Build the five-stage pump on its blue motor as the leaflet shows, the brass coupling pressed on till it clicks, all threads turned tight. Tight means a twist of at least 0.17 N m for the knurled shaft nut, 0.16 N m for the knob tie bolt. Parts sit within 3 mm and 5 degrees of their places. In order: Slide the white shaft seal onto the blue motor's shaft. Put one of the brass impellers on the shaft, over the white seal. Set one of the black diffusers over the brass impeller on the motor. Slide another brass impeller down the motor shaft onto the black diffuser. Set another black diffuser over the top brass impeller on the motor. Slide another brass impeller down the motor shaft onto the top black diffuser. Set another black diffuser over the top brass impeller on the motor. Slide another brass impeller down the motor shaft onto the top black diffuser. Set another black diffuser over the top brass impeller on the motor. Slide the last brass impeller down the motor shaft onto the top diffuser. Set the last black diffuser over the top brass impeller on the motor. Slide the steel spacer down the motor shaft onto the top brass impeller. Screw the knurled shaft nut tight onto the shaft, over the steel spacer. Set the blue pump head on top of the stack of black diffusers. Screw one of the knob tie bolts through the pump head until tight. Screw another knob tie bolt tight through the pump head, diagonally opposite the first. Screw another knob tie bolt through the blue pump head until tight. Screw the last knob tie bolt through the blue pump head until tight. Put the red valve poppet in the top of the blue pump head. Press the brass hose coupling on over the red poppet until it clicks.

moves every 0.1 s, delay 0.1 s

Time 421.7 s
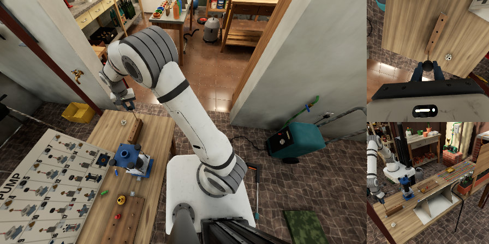C559 R419647364500600500406500466025e482538314

hold
hold
R500494500500497500500
R500487500500493500500
R500479499499488500500
R500474499499485501500
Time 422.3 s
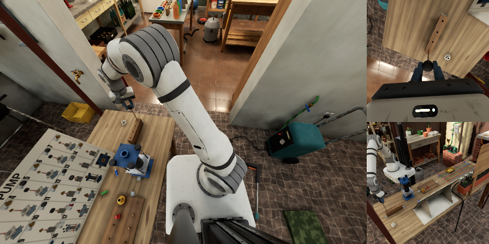C559 R419644364500600500408500462025e483537314

R500470499499483501500
R500469498500482500500
R501470493500482500500
R503472488500482500500
R504473483500481500500
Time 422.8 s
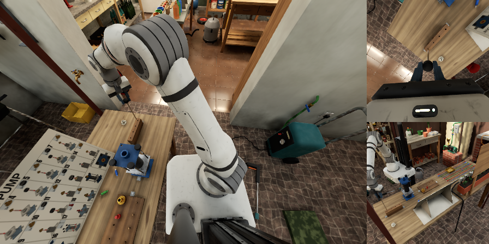C559 R420627362500600500427500432025e489531308

R503475481500481500500
R503477479500482500500
R504478478500482500500
R505478477500482500500
R505479477499482500500
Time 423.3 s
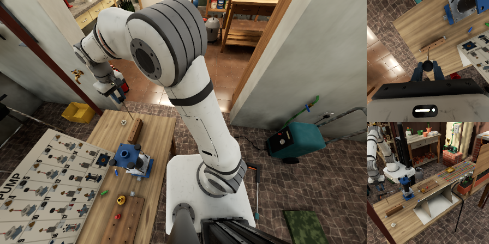C559 R422614351499600500455500411025e495524299

R504479477499482500500
R504480476500482499500
R505480476500481499500
R505480475500481500500
R505481476499482500500
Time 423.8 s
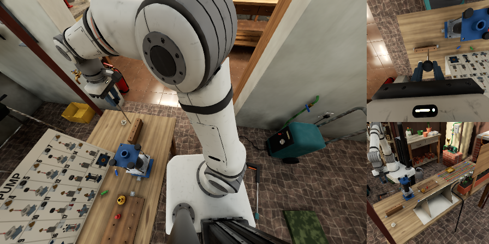C559 R424603338500600500488500401025e503519291

R505482475499482500500
R504482475500482500500
R504482475500482500500
R505482474500482500500
R505482474500482500500
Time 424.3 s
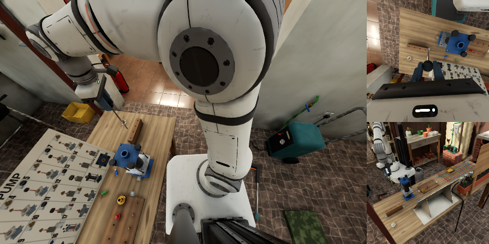C559 R426594325500600500519500402025e509516285

R505482474499482500500
R505483475499481500500
R505483475500481500500
R505483474500482500500
R505484475500483500500
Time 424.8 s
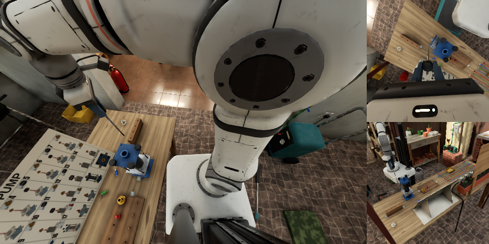C559 R430583310500600500555500417025e518513278

R504486477500484500500
R503490483499488500500
R502493489499492500500
R501496495
hold
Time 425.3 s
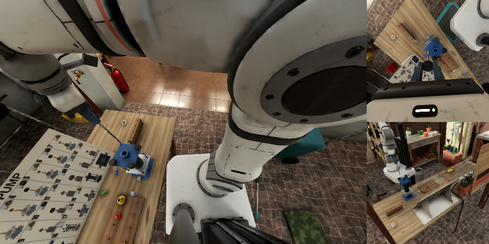C559 R431578300500600500573500431025e522512275

hold
R500500500
R499501500
R496506501501500500500
R493512502
R490518503501500500500
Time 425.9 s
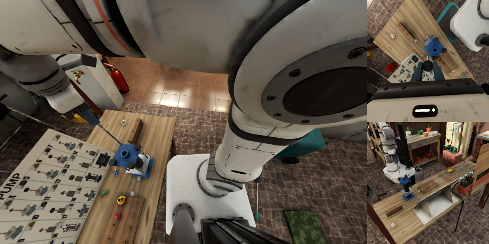C559 R430579301500600500573501431025e520513276

R490520503501500500500
R493518502
R496514501501500500500
R499508501
hold
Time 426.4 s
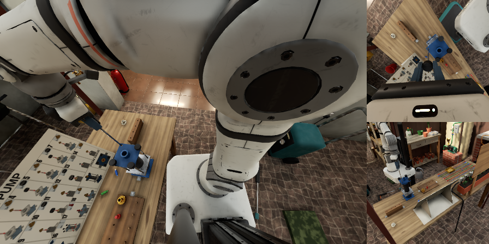C559 R427589302500600502573501431025e516513277

hold
hold
R500502499
R500505499
R500507500
R500506500
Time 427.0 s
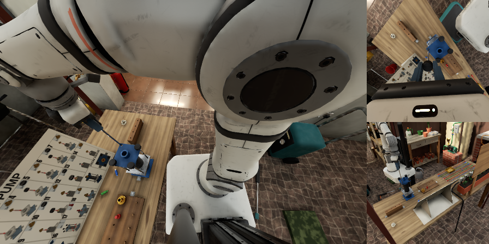C559 R427590301500600502573501431025e515514277

R500504500
hold
hold
hold
R500509500
